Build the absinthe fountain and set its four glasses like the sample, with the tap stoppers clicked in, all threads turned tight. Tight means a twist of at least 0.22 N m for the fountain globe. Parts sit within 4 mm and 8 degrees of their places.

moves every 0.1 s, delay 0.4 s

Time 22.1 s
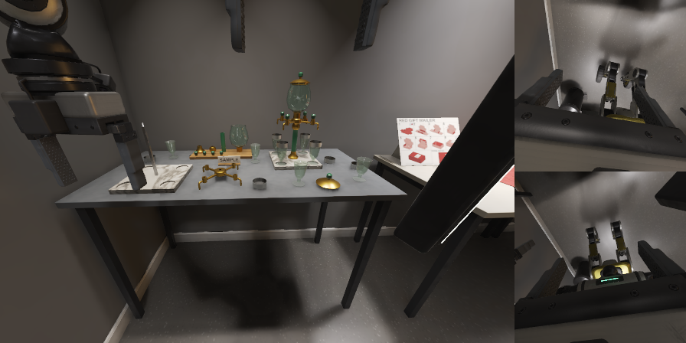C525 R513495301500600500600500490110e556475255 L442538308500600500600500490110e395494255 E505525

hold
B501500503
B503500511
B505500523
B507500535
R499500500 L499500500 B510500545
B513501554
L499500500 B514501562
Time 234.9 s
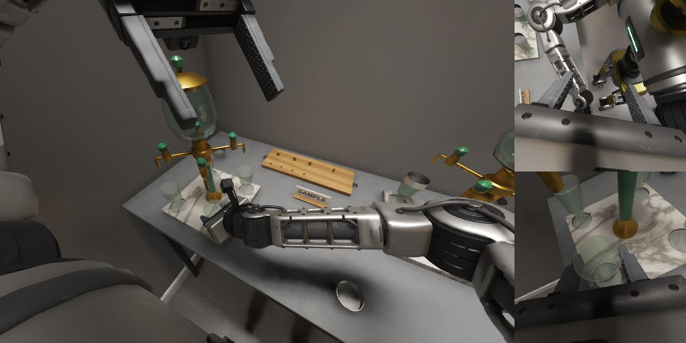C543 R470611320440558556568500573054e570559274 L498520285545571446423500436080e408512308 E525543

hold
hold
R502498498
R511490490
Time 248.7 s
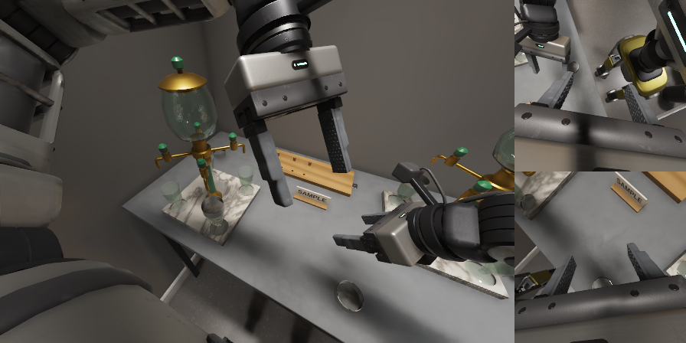C543 R555588292474584547587500548080e624529225 L521542279530580449414500449080e430506318 E525543

R555500488495507498500 L540539493505511501500e556513497
R555500488496507498500 L538541494503511500500e552520496
R554501487496507498500 L536544496501511500500e546527496
R554502486497507499500 L531547499498511499500e540535496
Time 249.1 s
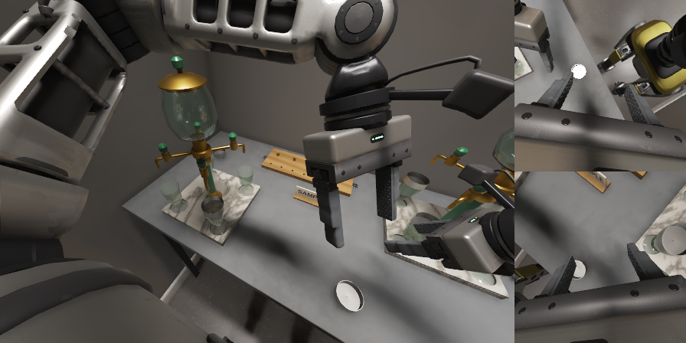C543 R579587287482588543592500539080e627530205 L538558275519586453407500463080e456505321 E525543

R555503486498508499500 L526550502496510499500e532540496
R554505486499508499500 L520551505493508498500e522547498
R553507486499507499500 L513553507490507498500e515551498
R553510486500507500500 L505554509488506498500e509551497
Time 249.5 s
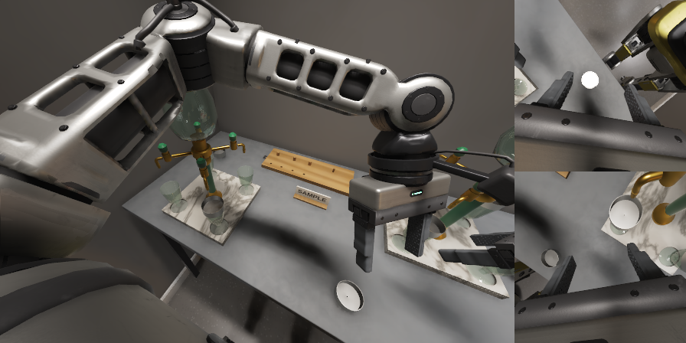C543 R602587281488591539596500529080e626532191 L554576272510588453402500479080e479514320 E525543

R553512486502508500500 L497553510487505499500
R552515487504509500500 L490549510487503499500
R550518488505509500500 L484542510488501499500
R549521490506510500500 L485529508491500499500
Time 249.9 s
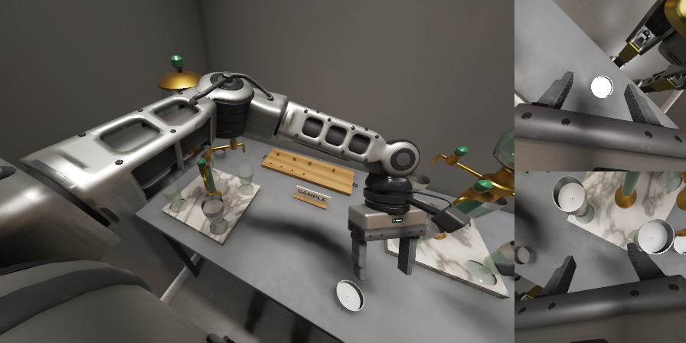C543 R625590275492592539598500519080e624535182 L562598274505581441400500492080e489533318 E525543

R548524492508510500500 L493513504
R546528495511510500500
R543531500513511499500
R537531505515511499500 L500500500500500500500
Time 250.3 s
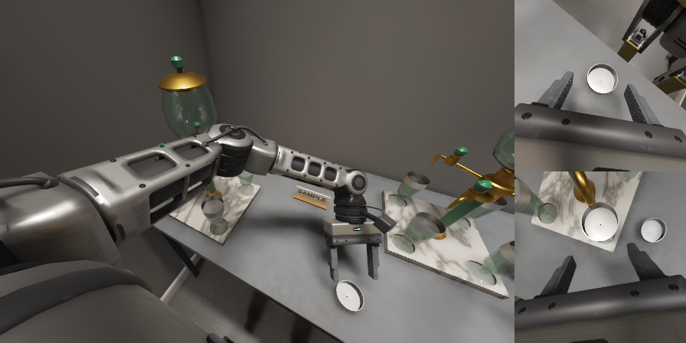C543 R647597269497589545600500506080e622536178 L557618278503568427400500496080e488554316 E525543

R529529510515510498500
R521526512514510497500
R513520512511507497500
R506513508507505499500
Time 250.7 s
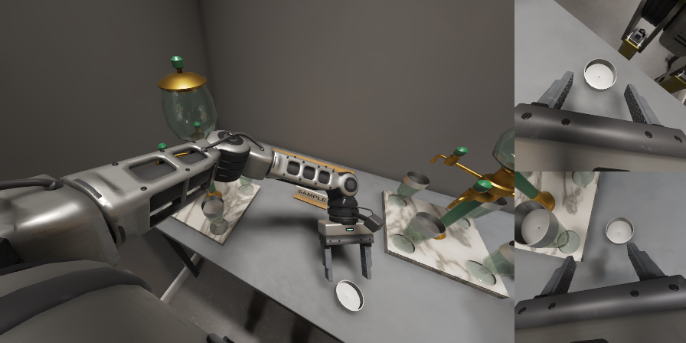C543 R666609268505580559600500491080e623537181 L556619279503567426400500496080e487557316 E525543

hold
R499501502
R499500501
hold
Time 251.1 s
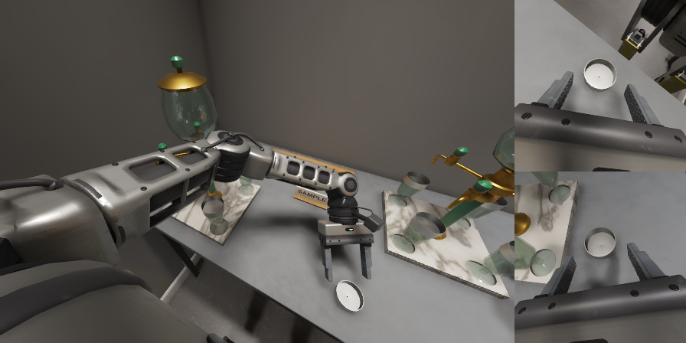C543 R675619272516568571598500479080e625541188 L556619278503567426400500496080e487557316 E525543

L500505495
L501515484e505506496
L502520477
L502518479
L501512487
